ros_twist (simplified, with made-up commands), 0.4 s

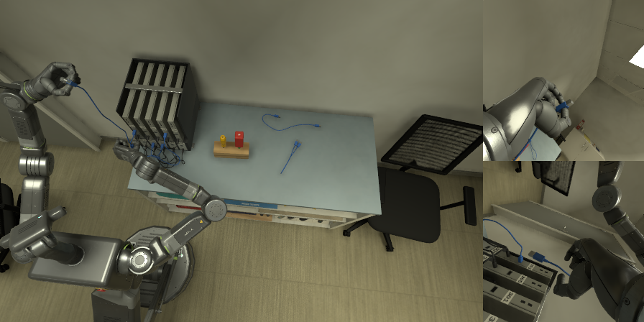R 518 -59 342, 89 26 -37, -28 96 0, 18, tips 17 24 106, 17 70 108, 6 44 74, -10 40 66, -21 39 59. L 513 -67 737, -34 -94 6, -89 30 -35, 2, tips 18 -34 107, 19 -56 107, 6 -46 63, -10 -43 55, -22 -42 51. Base. Camera 97 -587 1354, 35 3 -93, 11 -99 1

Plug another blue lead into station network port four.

right_twist: {linear: {x: -0.036, y: -0.023, z: -0.044}, angular: {x: 0.00, y: -0.01, z: 0.34}}
right_gripper: {position: 0.019}
right_thumb: {thumb_x: 0.000, thumb_y: 0.000, thumb_z: 0.000}
right_index: {index_x: 0.000, index_y: 0.000, index_z: 0.000}
right_middle: {middle_x: 0.000, middle_y: 0.000, middle_z: 0.000}
right_ring: {ring_x: 0.000, ring_y: 0.000, ring_z: 0.000}
right_little: {little_x: 0.000, little_y: 0.000, little_z: 0.000}
left_twist: {linear: {x: -0.001, y: -0.001, z: 0.000}, angular: {x: 0.00, y: 0.00, z: 0.00}}
left_gripper: {position: 0.000}
left_thumb: {thumb_x: 0.000, thumb_y: 0.000, thumb_z: 0.000}
left_index: {index_x: 0.000, index_y: 0.000, index_z: 0.000}
left_middle: {middle_x: 0.000, middle_y: 0.000, middle_z: 0.000}
left_ring: {ring_x: 0.000, ring_y: 0.000, ring_z: 0.000}
left_little: {little_x: 0.000, little_y: 0.000, little_z: 0.000}
cmd_vel: {linear: {x: 0.000, y: 0.000}, angular: {z: 0.000}}
